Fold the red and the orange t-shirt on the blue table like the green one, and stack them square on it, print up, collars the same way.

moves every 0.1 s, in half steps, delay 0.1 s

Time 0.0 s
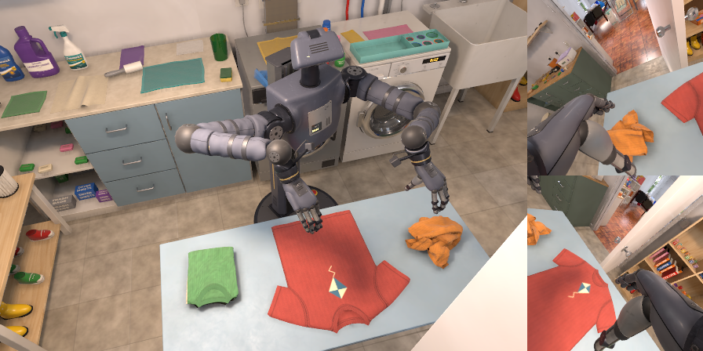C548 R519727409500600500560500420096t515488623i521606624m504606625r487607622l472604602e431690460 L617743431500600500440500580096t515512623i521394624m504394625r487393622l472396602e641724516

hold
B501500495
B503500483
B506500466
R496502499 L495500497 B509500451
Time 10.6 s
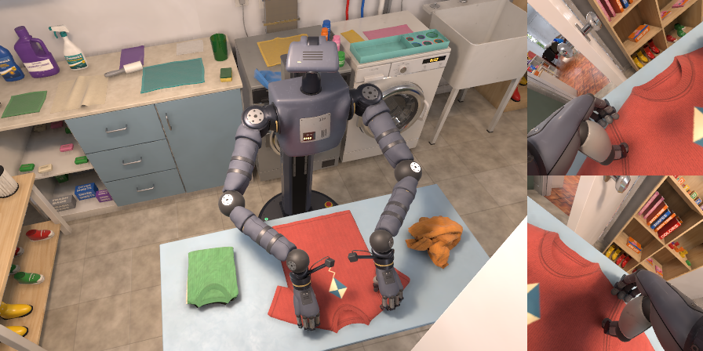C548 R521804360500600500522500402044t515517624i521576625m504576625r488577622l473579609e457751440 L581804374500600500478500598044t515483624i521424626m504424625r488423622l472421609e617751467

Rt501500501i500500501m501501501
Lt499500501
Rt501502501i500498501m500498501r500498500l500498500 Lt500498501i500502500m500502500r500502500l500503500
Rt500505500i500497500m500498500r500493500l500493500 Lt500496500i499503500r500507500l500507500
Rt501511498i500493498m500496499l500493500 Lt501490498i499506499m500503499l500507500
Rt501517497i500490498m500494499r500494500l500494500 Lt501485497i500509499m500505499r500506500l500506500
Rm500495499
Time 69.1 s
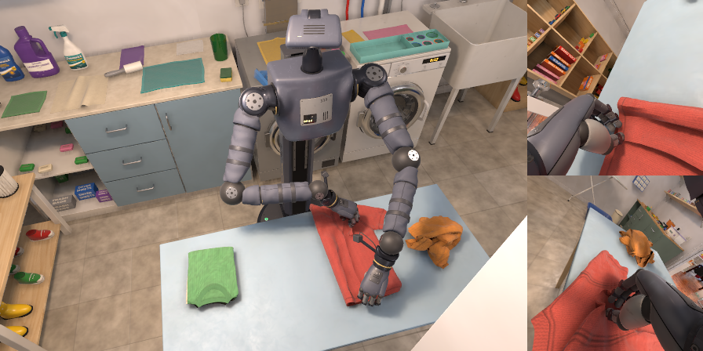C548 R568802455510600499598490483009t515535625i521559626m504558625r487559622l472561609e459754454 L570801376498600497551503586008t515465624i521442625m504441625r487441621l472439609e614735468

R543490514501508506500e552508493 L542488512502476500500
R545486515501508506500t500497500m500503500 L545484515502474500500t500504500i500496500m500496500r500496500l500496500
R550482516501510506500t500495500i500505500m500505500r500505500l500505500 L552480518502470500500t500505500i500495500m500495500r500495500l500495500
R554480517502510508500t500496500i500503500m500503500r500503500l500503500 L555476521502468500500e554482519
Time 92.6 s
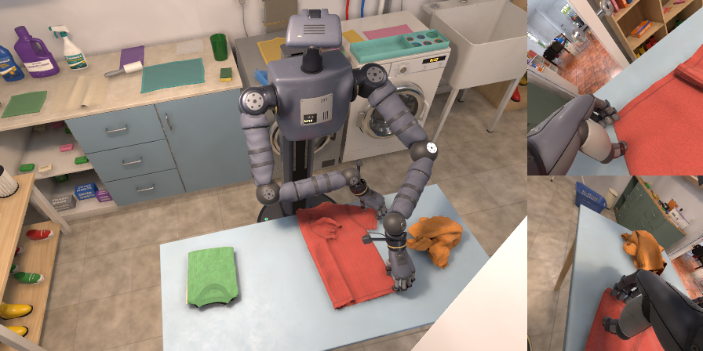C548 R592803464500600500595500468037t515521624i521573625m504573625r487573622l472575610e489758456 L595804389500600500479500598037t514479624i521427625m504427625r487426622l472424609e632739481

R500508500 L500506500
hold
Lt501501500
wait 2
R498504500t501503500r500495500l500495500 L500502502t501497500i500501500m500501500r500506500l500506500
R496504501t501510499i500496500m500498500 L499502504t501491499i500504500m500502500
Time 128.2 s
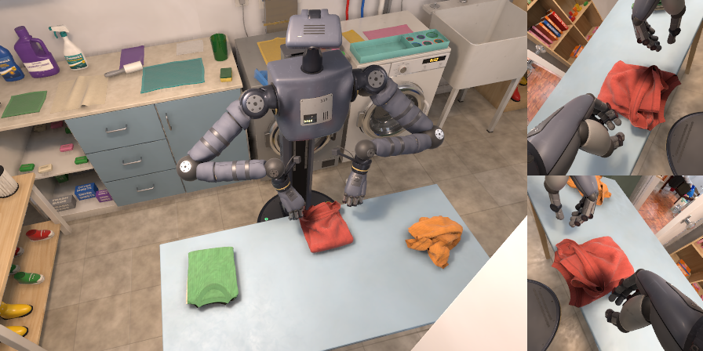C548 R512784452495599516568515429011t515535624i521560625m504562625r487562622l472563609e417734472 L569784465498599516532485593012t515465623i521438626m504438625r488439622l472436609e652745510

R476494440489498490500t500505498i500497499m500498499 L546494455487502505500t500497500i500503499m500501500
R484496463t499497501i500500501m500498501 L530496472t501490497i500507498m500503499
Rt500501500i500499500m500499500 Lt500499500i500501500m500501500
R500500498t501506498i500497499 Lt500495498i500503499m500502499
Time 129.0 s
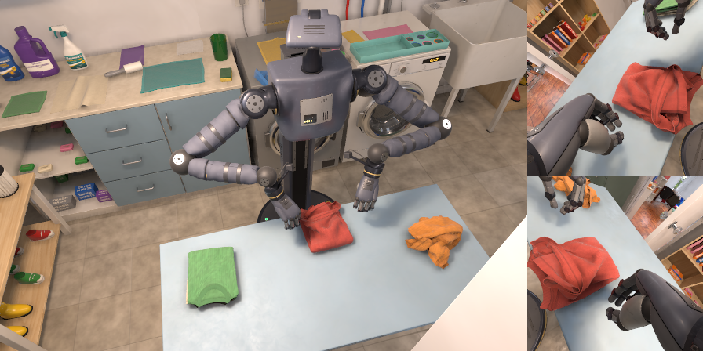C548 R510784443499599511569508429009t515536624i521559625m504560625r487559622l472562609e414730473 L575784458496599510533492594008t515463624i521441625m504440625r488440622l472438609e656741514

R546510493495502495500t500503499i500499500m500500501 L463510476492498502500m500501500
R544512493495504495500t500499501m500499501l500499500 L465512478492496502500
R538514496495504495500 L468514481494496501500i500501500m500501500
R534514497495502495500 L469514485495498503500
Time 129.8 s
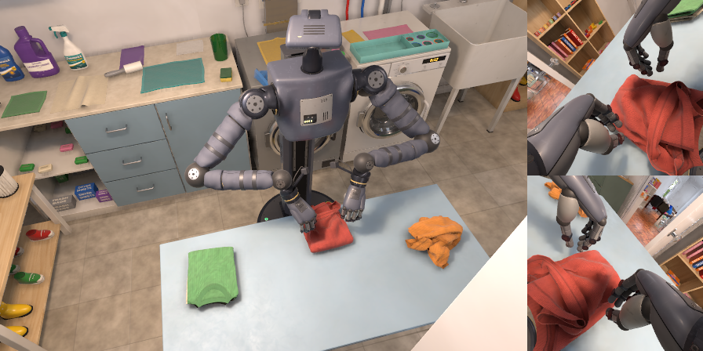C548 R525790442505600505568501426007t515536624i521558625m504558626r487559622l472560609e426744468 L561790450494600503531499595007t515464625i521442626m504442625r488441622l472439609e645752507

R514528505 L485528498
R511530503 L487530499
R509528502 L491528498
R506526500 L496526499
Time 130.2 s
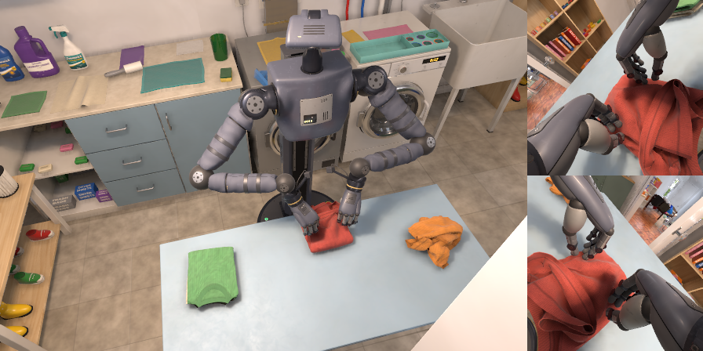C548 R528796442505600505568501426007t515536624i521558625m504558626r487559622l472560609e429748469 L559796449494600503531499595007t515464625i521442626m504442625r488441622l472439609e642755507

R502522501 L498522499498500500500
R500518500 L498518500
R500514500 L500514502
R500512502 L500512500
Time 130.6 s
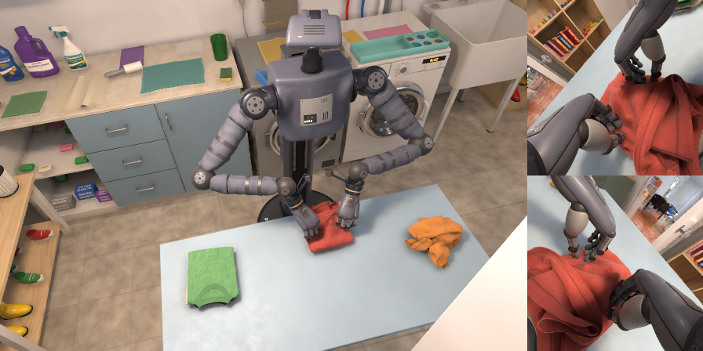C548 R528800442505600505568501426007t515536624i521558625m504558626r487559622l472560609e429749470 L558800449493600502531500595007t515464625i521442626m504442625r488441622l472439609e642756508

R500510500 L500510500
R500506500 L500508500
L500504502
R500502502i500500501
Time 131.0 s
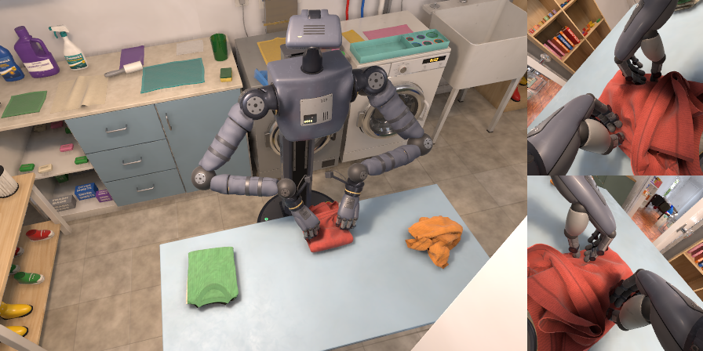C548 R528802443505600505568501426007t515536624i521558625m504558626r487559622l472560609e429750471 L558802449493600502531500595007t515464625i521443626m504442625r488441622l472439609e641757509

R499502502m500500499 L499502504
R499500504 L499502504i500499499
R497500505 L500502506e502496500
R498500507m500499500 L500502506m500499500
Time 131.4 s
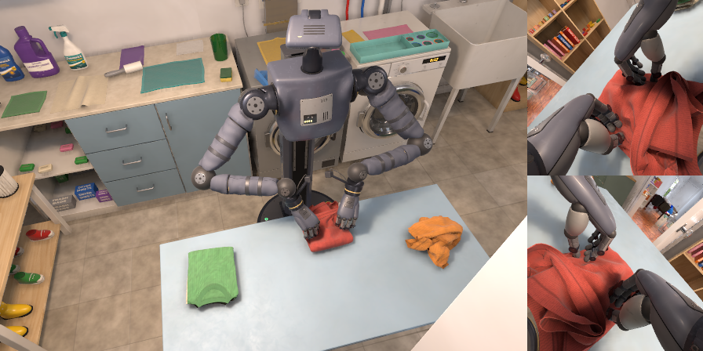C548 R528802443505600505568500426007t515536624i521558626m504558625r487559622l472560609e429750471 L558802450493600502531500595007t515464625i521442625m504442625r488441622l472439609e641757509

R500500506 L500500506
R500500508m500500501 L498500507i500500501
R498500509i500499499 L498500509
R498500509 L496502509
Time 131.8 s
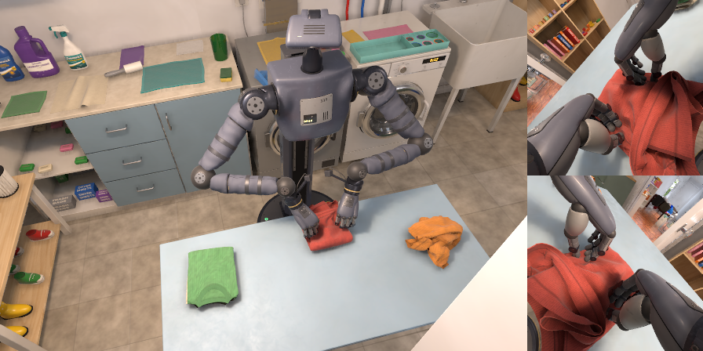C548 R528802445505600505568501426007t515536624i521558626m504558625r487559622l472560609e429750472 L558802451493600502531500595008t515464625i521441625m504441625r488441622l472439609e642757510

R498500509 L497502511
R497502511 L497500511
R497502511 L499500511m500501500
R497500513 L499502511
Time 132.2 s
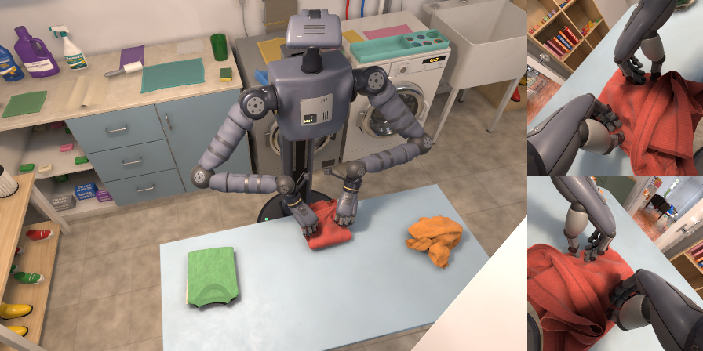C548 R527802447505600505568501426007t515536624i521557625m504558626r487559622l472560609e428750473 L557802453493600502531500595008t515464625i521442626m504441625r488441622l472439609e642757511

R497500513 L497502513
R497500513m500500499 L498500515
R497500513i501501500 L498500515i501501500
R498500515 L498502515
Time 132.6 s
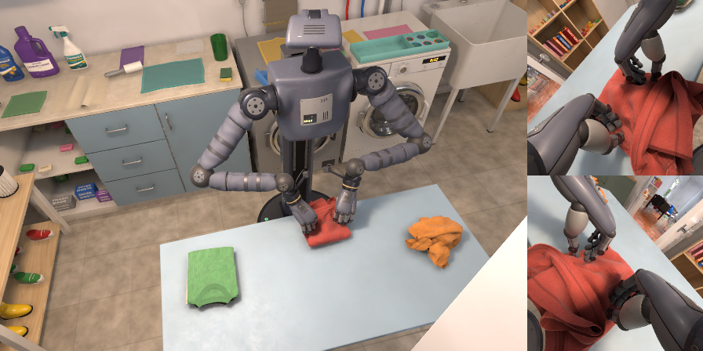C548 R527802449505600505568500426007t515536624i521558625m504558625r487559622l472560609e427750474 L557802456493600502531500595008t515464625i521442626m504442625r488441622l472439609e642758512

R498500517 L496502516
R498500515 L496500516
R496500509i499500501 L499500511i499500500
Re498496499 Lm501500501
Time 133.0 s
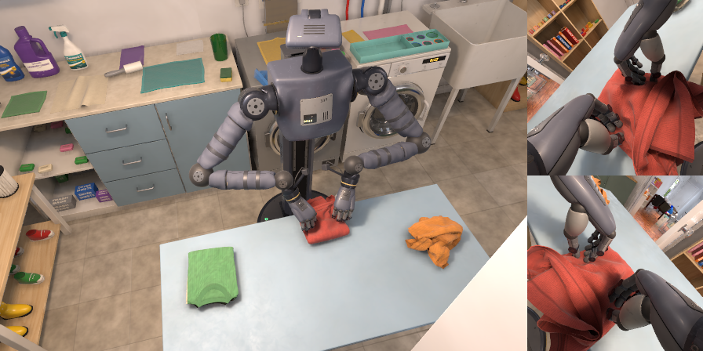C548 R526802453505600505568501426008t515536624i522559625m504558625r487559622l472560609e426751476 L556802460493600502531500595007t515464625i522442626m504442625r488441622l472439609e642759514

Ri499499500
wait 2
Rm500500501 Lm500499500
hold
Lm499499499
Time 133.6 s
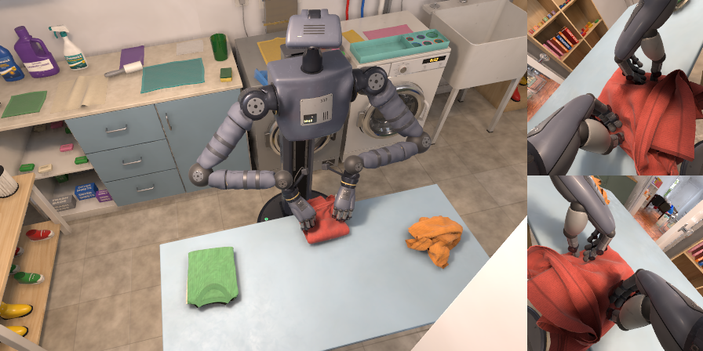C548 R526802453505600505568501426007t515536624i521558625m504558626r487559622l472560609e426750475 L556802460493600502531500595007t515464625i521442626m505442626r488441622l472439609e642759514

hold
R500498500 L500498500
R500492500502498500500i501499500 L500492500502502501500i500499499
R498486500502496500500 L500486502502506501500
R499484502504494499500 L502484501504506501500
R499484502504494499500i500501500 L500484502505506503500i500500501
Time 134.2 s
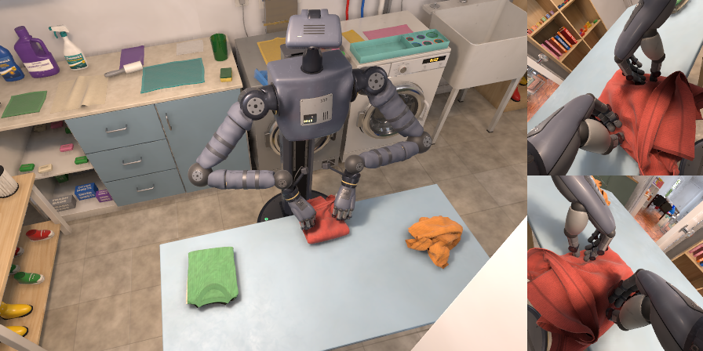C548 R526800453505600506569501427007t515536624i521557626m504558626r487559622l472560609e426749475 L556800460493600503533499595008t515464625i521442625m504442625r488441622l472439609e643758513

R499488502504494499500 L499488504505506503500
R497494505504494501500 L499492504504506501500
R498498507506494500500 L500496506504506501500
R496500509506494500500 L498500509504506501500
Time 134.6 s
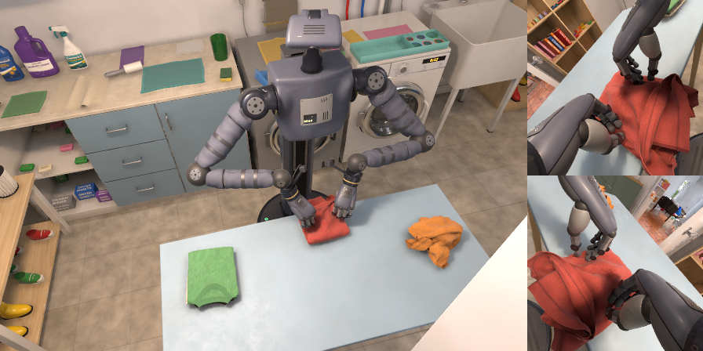C548 R525798454505599509572503431007t515536624i521558626m504558626r487559622l472560609e425747473 L556798461492599507537497593008t515464625i521442626m504441625r488441622l472439609e644756512

R495500514507494502500 L497500513504506501500
R496500517505494503500 L497500519506506500500
R495500520505494503500 L497500521506506500500e505492497
R493500522507494502500 L496502524506504500500
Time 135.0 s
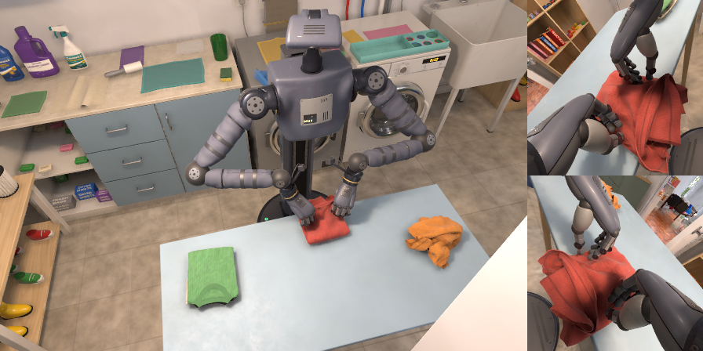C548 R524798457503599514575507435007t515536624i521558626m504558626r487559622l472560609e424745473 L556798464492599512541493591008t515464625i521442626m504441625r488441622l472439609e645754512

R494498524507494502500 L494500524506504500500
R496500524505496503500 L494500524508506500500
R496500524505496503500 L495500522508506500500
R495500522507494502500 L495500520506504499500
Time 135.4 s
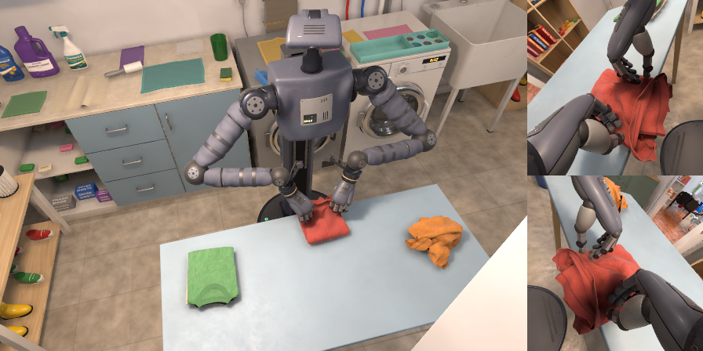C548 R523798462500598518577511438007t515536624i521558626m504558626r487559622l472560609e423745473 L555798469492598516544489589008t515464625i521442626m504441625r488441622l472439609e645754512

R495500520507494504500 L495500520506504499500
R497500519505496505500 L495500520508506498500
R497502519505496505500 L495502520508506498500
R497504519505496505500 L495502520508504498500
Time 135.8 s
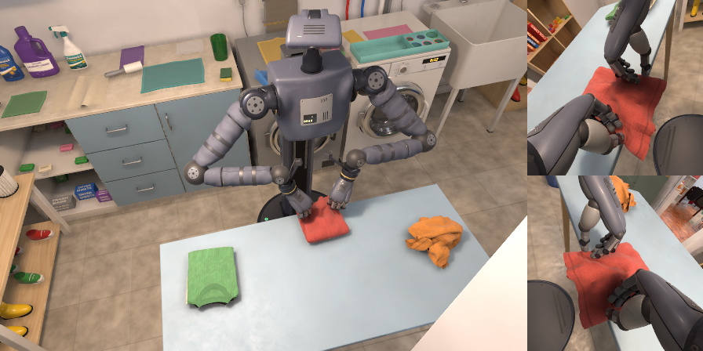C548 R522798467496597523579517441007t515536624i521558626m504558626r487559622l472560609e423745473 L553798474494597522548483586008t515464625i521442626m504441625r488441622l472439609e645754511

R497502519505496505500 L497502519508504498500
R497502519507496504500e504498493 L497502519508504498500
R497504519507496504500e504498491 L495504520508504498500
R497504519505496505500e505502495 L495504520508504498500
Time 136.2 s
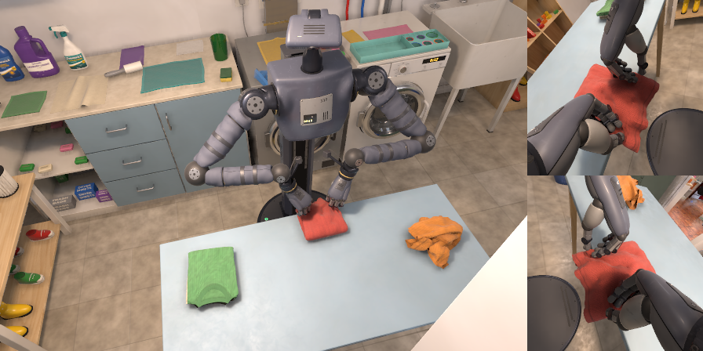C548 R521798471493596527580521444007t515536624i521558626m504558626r487559622l472560609e424745472 L553798478496596527550478584008t515464625i521442626m504441625r488441622l472439609e644755510

R497504519506496507500 L494504518508504498500
R496502517505496505500 L496504516505504497500
R498502509503498503500 L499504511503502497500
hold
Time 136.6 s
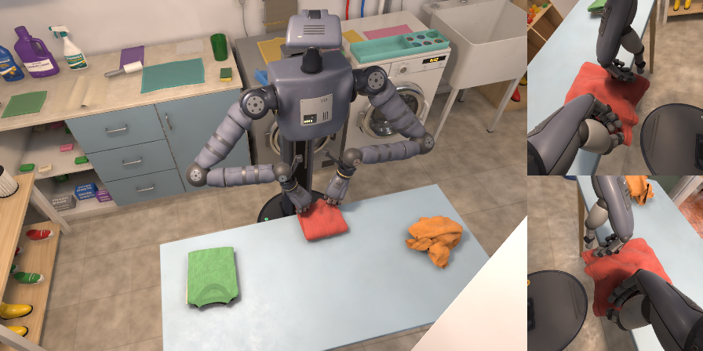C548 R520799475488594531581527448007t515536624i521558626m504558626r487559622l472560609e425746471 L552799482499595532552473581008t515464625i521442626m504441625r488441622l472439609e642756509

R500500500
hold
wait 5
B497500500
B487500500
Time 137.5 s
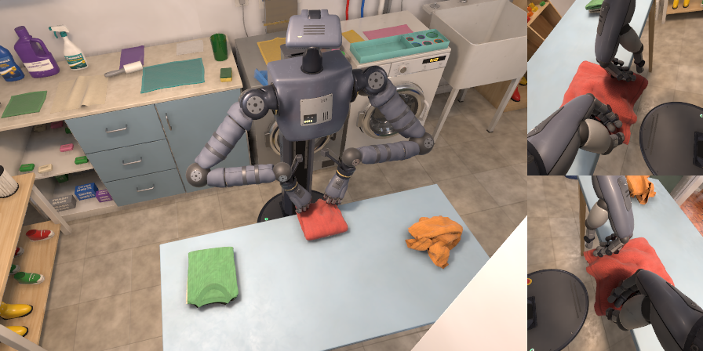C548 R520799475487594531581528448007t515536624i521558626m504558626r487559622l472560609e425746471 L552799483499594533552473581008t515464625i521442626m504441625r488441622l472439609e642756510

B472500500
B458500501
L498496509 B449500501
B446500501
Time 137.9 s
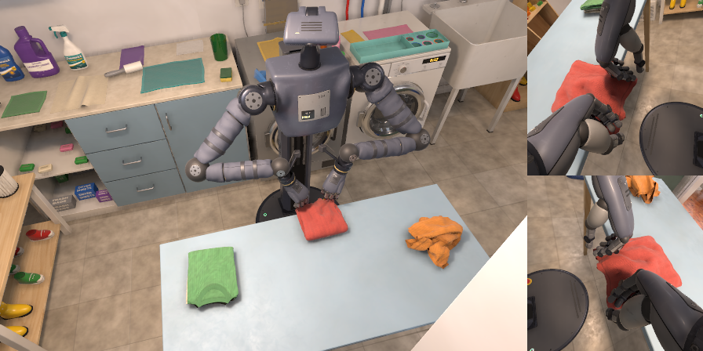C548 R518800485487594531581528448007t515536624i521558626m504558626r487559622l472560609e423746482 L549800492499594533552472581008t515464625i521442626m504441625r488441622l472439609e640756519

B450500501
B459500501
B473500501
hold
